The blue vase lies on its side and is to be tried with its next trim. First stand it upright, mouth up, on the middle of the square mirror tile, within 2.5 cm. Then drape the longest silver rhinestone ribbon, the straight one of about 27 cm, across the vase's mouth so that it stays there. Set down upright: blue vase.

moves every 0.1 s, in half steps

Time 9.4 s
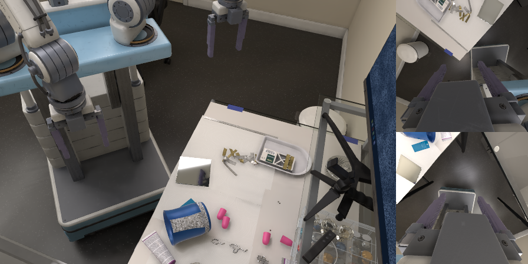C548 R440651368500600500408500460080e402535403 L525632443500600500408500460080e468526462

hold
R505502497503500496500
R512508490504500489494
R522514482508502479500
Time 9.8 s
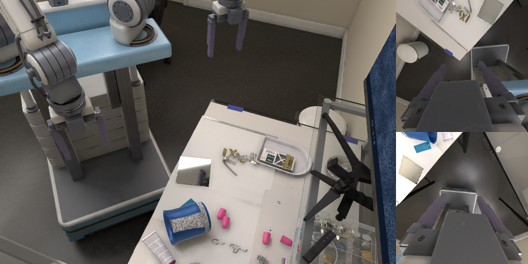C548 R441652367503600502408503460074e402535402 L525632443500600500408500460080e468526462

R534522474512502470492
R541526468516502462500
R545528462517502459496
R545526458515502456500
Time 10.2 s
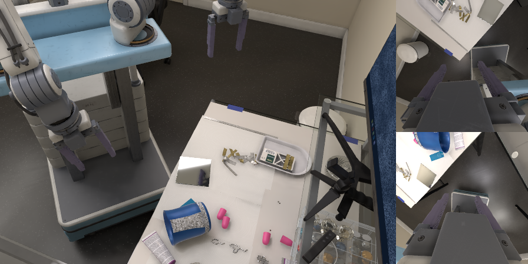C548 R447656362523597510411525462066e402538395 L525632443500600500408500460080e468526462

R548526457515502456496
R548526457515502456500
R548526457517502457496
R547524459518502455500
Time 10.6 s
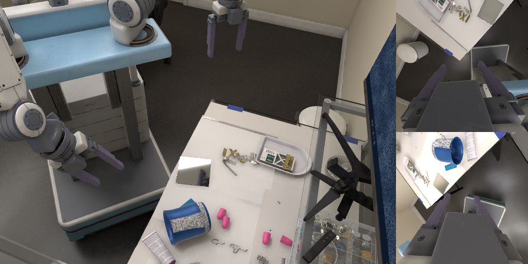C548 R455660355545587518419549467058e403545383 L525632443500600500408500460080e468526462

R547524459518502455496
R547522459516504454500
R548522457516504454496
R546522456515504456500
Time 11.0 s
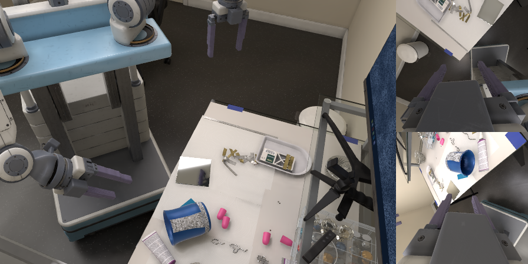C548 R462664349565571525434570474050e403556371 L525632443500600500408500460080e468526462

R544522456517502457496
R543522458517502457500
R543520458518502455496
R543520458518504455500
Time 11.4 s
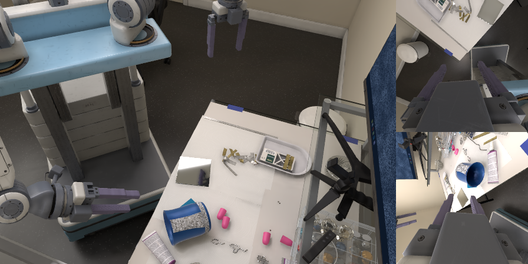C548 R469668342581551530453586482042e403571360 L525632443500600500408500460080e468526462

R541520457518504455500
R540530463517504457500
R541542472517502457500
R538550483514502462500
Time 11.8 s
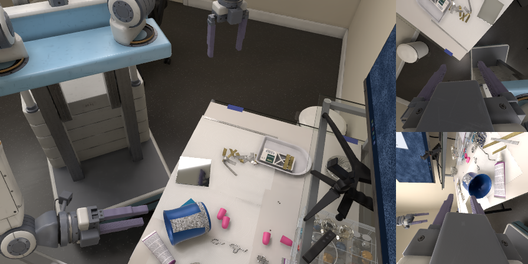C548 R476673336591527533475596491042e403591353 L525632443500600500408500460080e468526462

R532554494513502468497
R524542501509502477497
R514528503505502487500
hold
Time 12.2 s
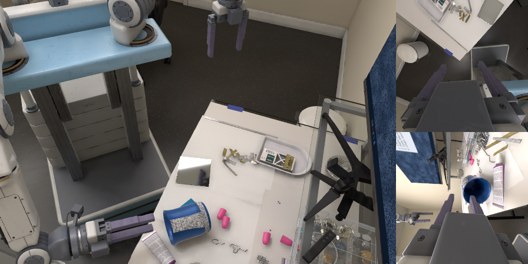C548 R479679336593514533487599495039e405608352 L525632443500600500408500460080e468526462

hold
hold
hold
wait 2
R515502505
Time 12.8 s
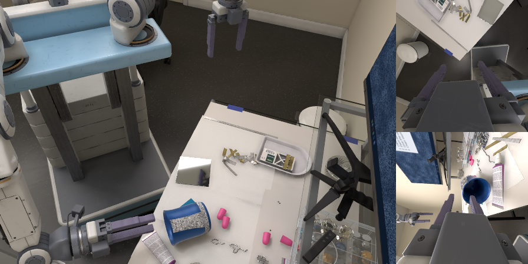C548 R480680336593514533487599495039e405609352 L525632443500600500408500460080e468526462

R532506511500500500495
R551510519
R559512522500502500496
R561512523
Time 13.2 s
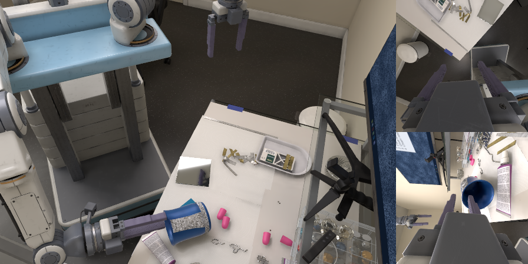C548 R487681339594514533487599495030e409611354 L525632443500600500408500460080e468526462

R559510522
R551508519
R544506515
R529504510
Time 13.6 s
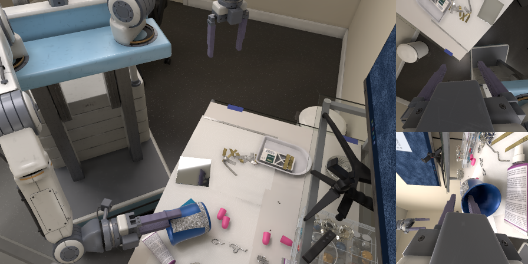C548 R496682341594514532487599495030e415613357 L525632443500600500408500460080e468526462

R515504505500500500497
hold
hold
hold
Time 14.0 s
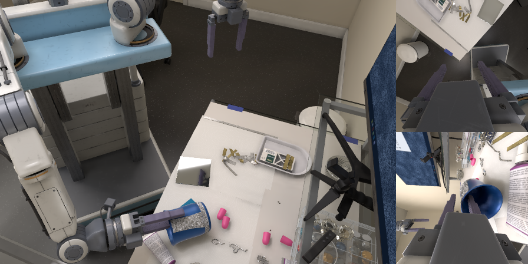C548 R497683342594514532487599495030e416614357 L525632443500600500408500460080e468526462

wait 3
R500498500
hold
hold
R500500500500500500473
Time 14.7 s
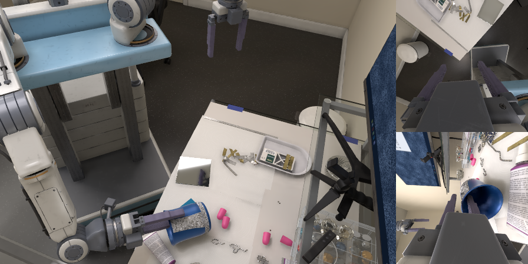C548 R497683342594514532487599495027e416614357 L525632443500600500408500460080e468526462

hold
hold
hold
R500486502
R501466504500500500500
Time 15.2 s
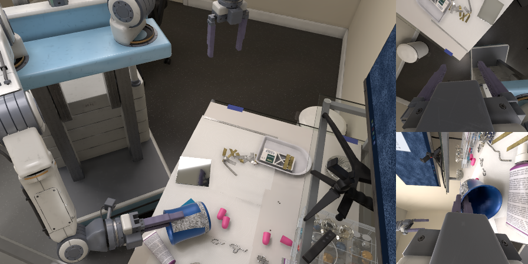C548 R497683342594514532487599495005e416613357 L525632443500600500408500460080e468526462

R505446513496498507500
R511438527490496518500
R515442544486494530500
R517454555483494535500
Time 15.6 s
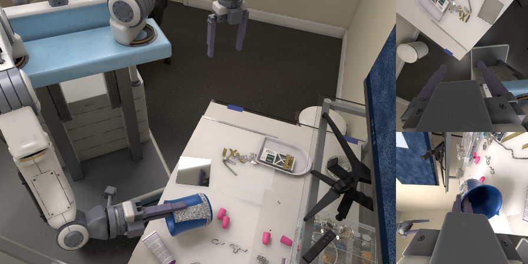C548 R498674345592523533478597491005e418598359 L525632443500600500408500460080e468526462

R517466559480494539500
R516474560479494541500
R516476560477492540500
R516476560479492541500
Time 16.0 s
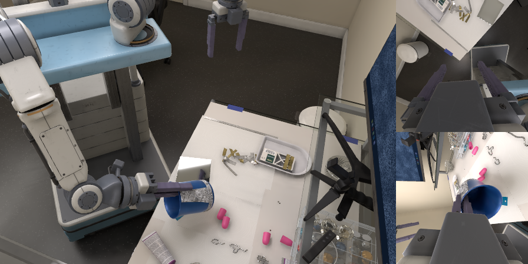C548 R501670355582547532458588480005e422579368 L525632443500600500408500460080e468526462

R516478560479492541500
R517482559479494543500
R517486559477494542500
R517492559477494540500
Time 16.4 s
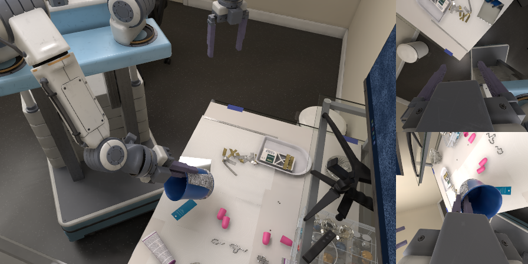C548 R504667364567569528439573468005e427567379 L525632443500600500408500460080e468526462

R515498556477494540500
R515504556477494540500
R515510554477494540500
R517516557477494540500
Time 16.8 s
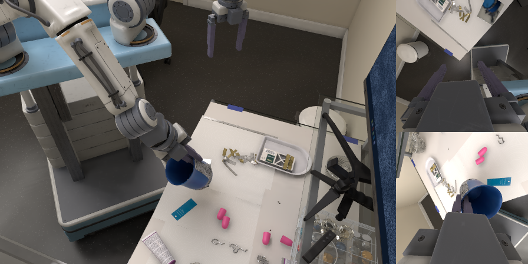C548 R507668374548585521426552458005e432563390 L525632443500600500408500460080e468526462

R517522555479494541500
R515528554477494540500
R513530554477494542500
R513532554477494542500
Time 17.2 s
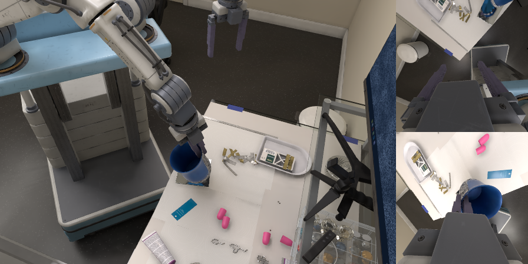C548 R509672383526596512418528450005e439566399 L525632443500600500408500460080e468526462

R513530554477494542500
R512530551477496542500
R511526547478496538500
R510520539481496531500
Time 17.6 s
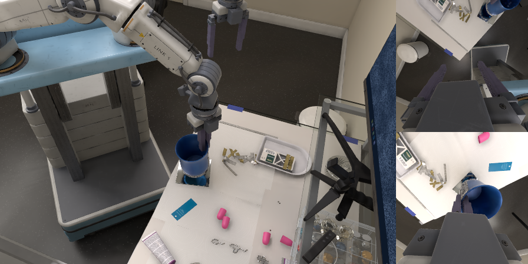C548 R512677391502600501416502445005e448577408 L525632443500600500408500460080e468526462

R507514528487496522500
hold
R501502506497500505500
hold
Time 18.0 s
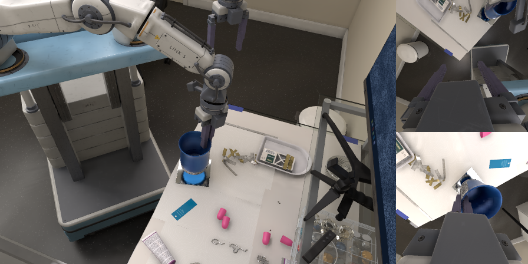C548 R512679395493600495418491444005e452584412 L525632443500600500408500460080e468526462

R500498502
hold
R498502500
R498514498498500502500
R499528496496500501500
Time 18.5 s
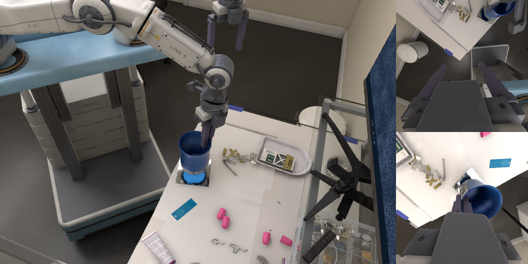C548 R512679395493600495417491444005e452585412 L525632443500600500408500460080e468526462

R499534496
R498532498496500499500
R500524498
R500520500
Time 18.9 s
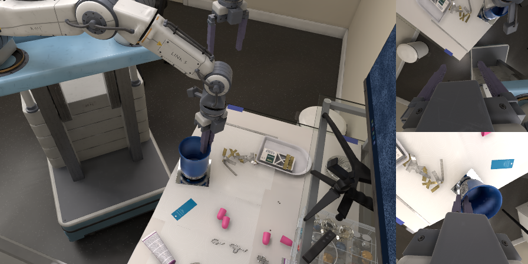C548 R512685394493599493417490445005e453588412 L525632443500600500408500460080e468526462

R500512500
hold
hold
hold
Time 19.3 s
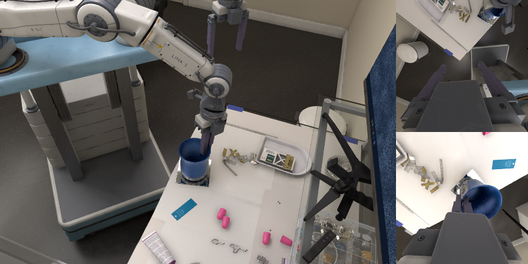C548 R512686394493599493417490445005e453589412 L525632443500600500408500460080e468526462

R498502500500500500523
hold
hold
hold
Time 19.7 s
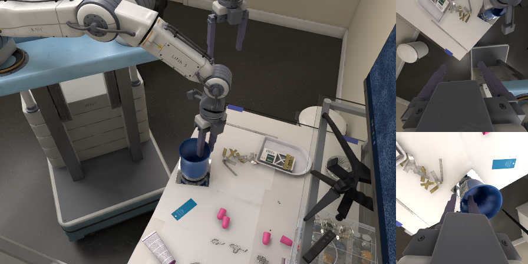C548 R512687394493599493417490445028e453589412 L525632443500600500408500460080e468526462

R500494500
R502474500
R502448500
R502416502
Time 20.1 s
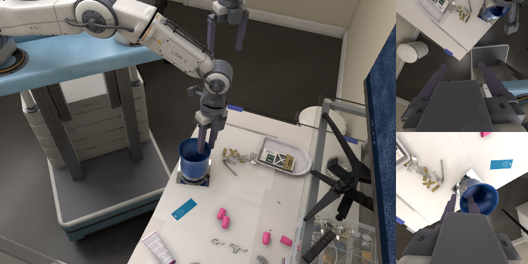C548 R512682394493599493417490445028e453587412 L525632443500600500408500460080e468526462

R492396500
R465394491
R433410478 L500504500500498500495
R403436468 L502516498500492500500
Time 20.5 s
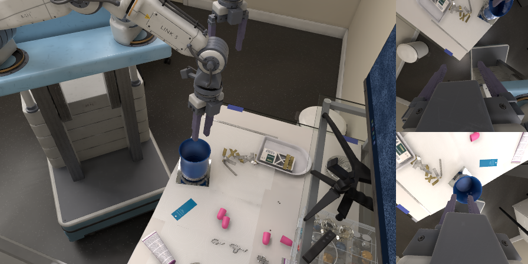C548 R506666393493599493417490445028e447573412 L525633443500600500409500460075e469526462

R383456462 L504534499500482500487
R374470458 L509558498500472500500
R370474457 L511576496500462500490
R370478457 L513586497500456500500
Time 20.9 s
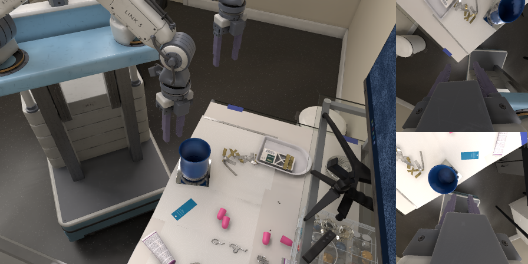C548 R487661386493600493417490444028e436556409 L527642443500600500416500446055e475527460

R370478457 L513590497500454500491
R370478457 L513592495500454500500
R372478457 L513596495500454498490
R372478457 L509604498500452498500
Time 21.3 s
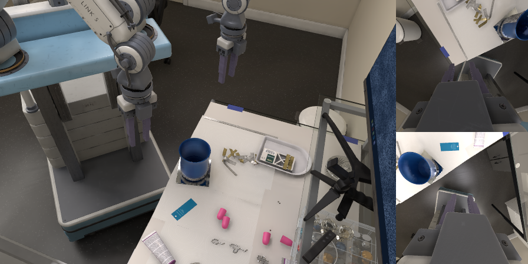C548 R466657379493600493417490444028e423545407 L529657442500600500433500426036e489531456

R372478457 L502612500500454498493
R372478457 L493620503500456500500
R372478457 L485626505500462500496
R372478457 L476628509500466500500
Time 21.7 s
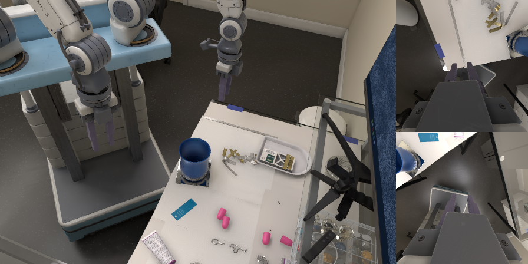C548 R445654372493600493417491444028e410537405 L528677442500600500452500412025e505541450

R378478459 L469622512500474500500
R391480463 L469602512500480498500
R414484470 L473576511500486498500
R444490482 L484546507
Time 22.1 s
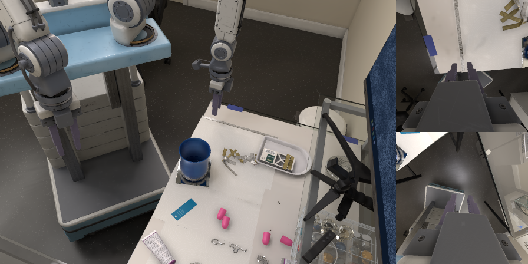C548 R429650367493600493417491444028e399532406 L523693444500600500463500407025e519555446

L491522504
hold
hold
hold
L489518502500500500495
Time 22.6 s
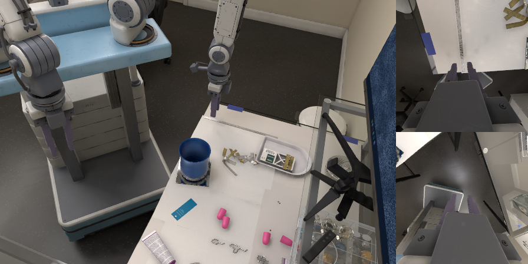C548 R426650366493599493417490444028e397532406 L523694445500600500463501407025e521557445

L480534506500500500494
L476544505
L481540504
L489534502
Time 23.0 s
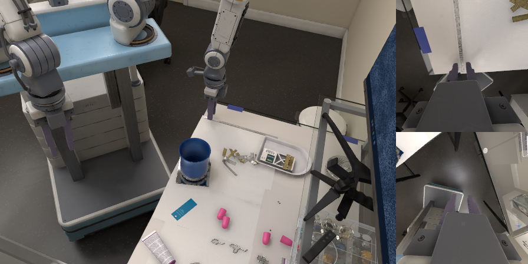C548 R426650366493599493417490444028e397532406 L520700445500600500463501407019e525563443

L496528501
hold
hold
L500506500
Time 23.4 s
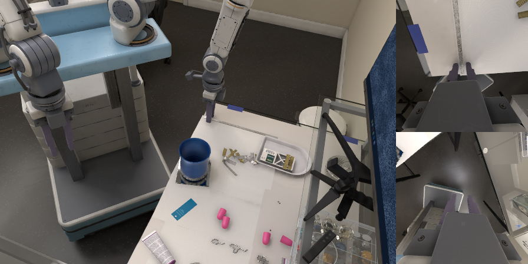C548 R426650366493599493417490445028e397532406 L519703445500600500463500407019e527566443

hold
hold
L500502500500500500500
L500500500
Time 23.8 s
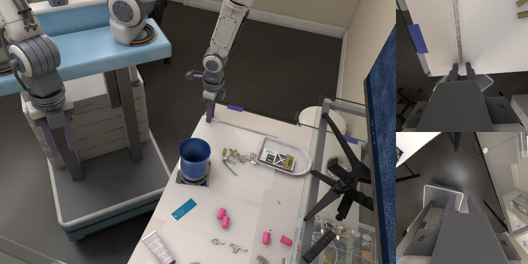C548 R426650366493599493417490445028e397532406 L519703445500600500463500407019e527566443

hold
hold
L500500500500500500481
hold
hold
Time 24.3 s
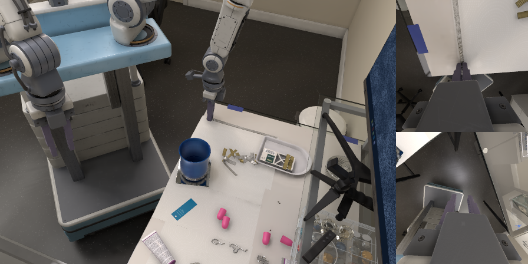C548 R426650366493599493417490445028e397532406 L519703445500600500463500407002e527566443

hold
L500498500
L507486497
L515472495
L522460492
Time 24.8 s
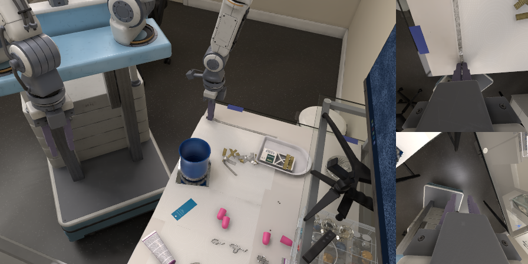C548 R426650366493599493417490445028e397532406 L520701445500600500463500407002e526564443

L524456491
L518468493
L509482496
hold
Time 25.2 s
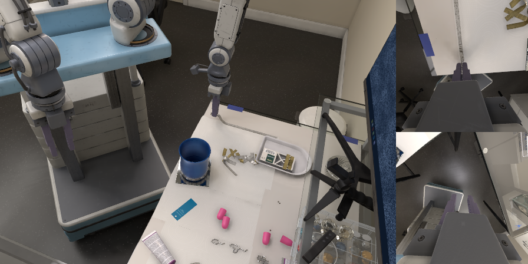C548 R426650366493599493417490445028e397532406 L523696444500600500463500407002e522559444

hold
hold
hold
L513482495
L529464490
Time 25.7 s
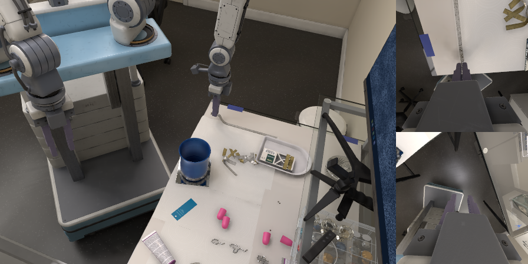C548 R426650366493599493417490445028e397532406 L524695444500600500463500407002e521558444

L549438481
L564418474
L577402471
L584392468
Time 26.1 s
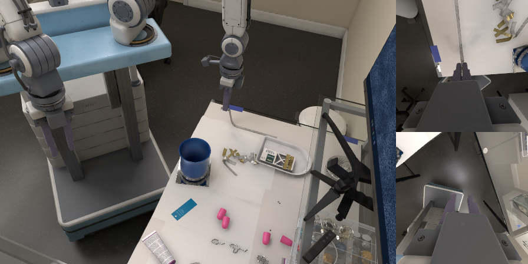C548 R426650366493599493417490445028e397532406 L533684440500600500463500407002e514549446

L586386467
L584384468
L571386472
L556390477
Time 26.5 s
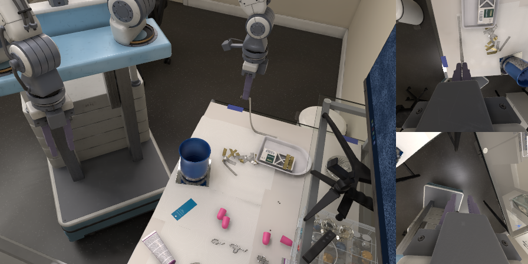C548 R426650366493599493417490445028e397532406 L546665435500600500463500407002e506542449

L537396481
L520400482
L505402476
L492404468
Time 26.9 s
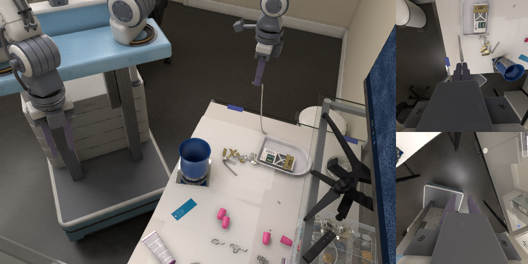C548 R426650366493599493417490445028e397532406 L551649431500600500463500407002e499537451

L481418455
L473436441
L464462427
L457482413
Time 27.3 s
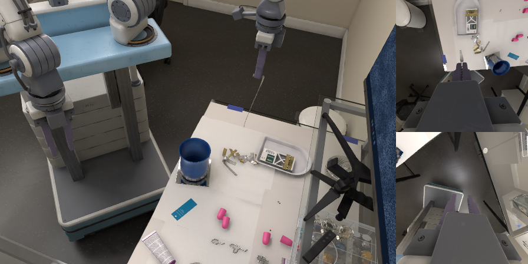C548 R426650366493599493417490445028e397532406 L547637423500600500463501407002e492534450

L451494400
L447500391
L444502384
L444504384
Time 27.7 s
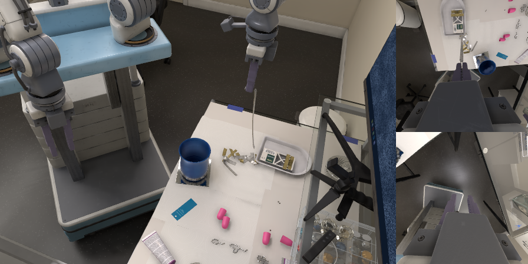C548 R426650366493599493417490445028e397532406 L539637406500600501463501407002e489534443

L445504391
L445506401
L437510420
L425516440
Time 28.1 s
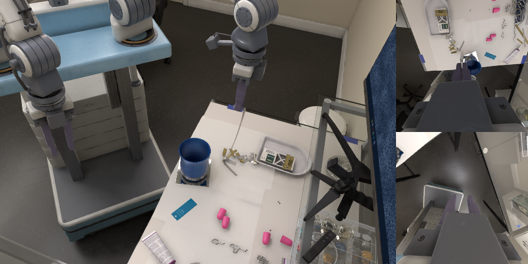C548 R426650366493599493417490445028e397532406 L530638390500600501463501407002e487536436

L412524463
L401530484
L399532504
L401532516
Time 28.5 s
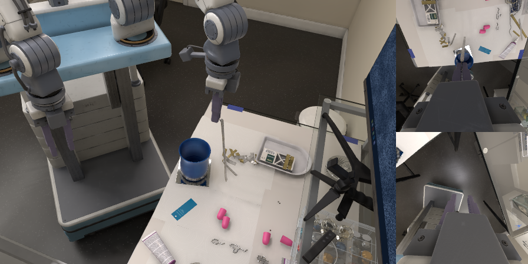C548 R426650366493599493417490445028e397532406 L515642386501600500463500407002e481535434

L403530527
L405532534
L409536536
L415544538
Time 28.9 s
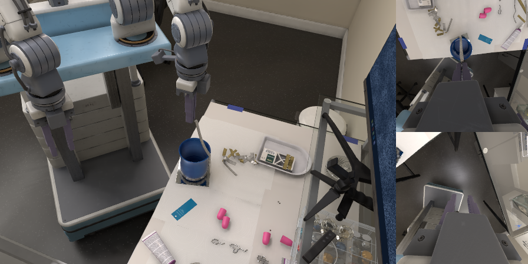C548 R426650366493599493417490445028e397532406 L499647391501600500463500407002e474532437

L419556534
L426564532
L435574529
L444582525
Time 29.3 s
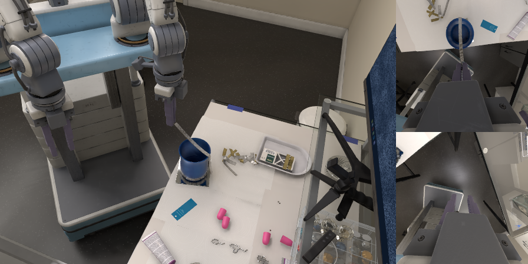C548 R426650366493599493417490445028e397532406 L487657396500600500463500407002e472533434

L455590521
L464594515
L475594511
L484592507
